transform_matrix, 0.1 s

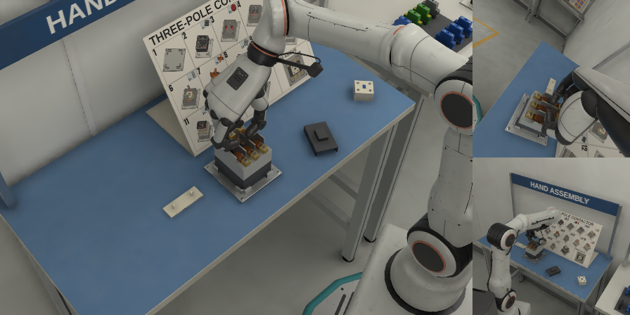R 520 -34 106, -5 -2 -100, 44 90 -4, 6, tips 24 47 155, 25 85 156, 9 63 93, -14 60 82, -31 58 74. Base. Camera 148 713 1115, 28 -55 -79, -89 -45 0
matrix: -0.899 0.435 -0.048 0.520 0.436 0.900 -0.016 -0.034 0.036 -0.036 -0.999 0.106; gripper: 0.006; thumb: 0.024 0.047 0.155; index: 0.025 0.085 0.156; middle: 0.009 0.063 0.093; ring: -0.014 0.060 0.082; little: -0.031 0.058 0.074
base: 0.000 0.000 0.000

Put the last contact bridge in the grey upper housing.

matrix: -0.899 0.435 -0.048 0.520 0.436 0.900 -0.017 -0.034 0.036 -0.036 -0.999 0.106; gripper: 0.008; thumb: 0.024 0.046 0.155; index: 0.025 0.089 0.157; middle: 0.009 0.063 0.101; ring: -0.014 0.057 0.089; little: -0.031 0.056 0.080
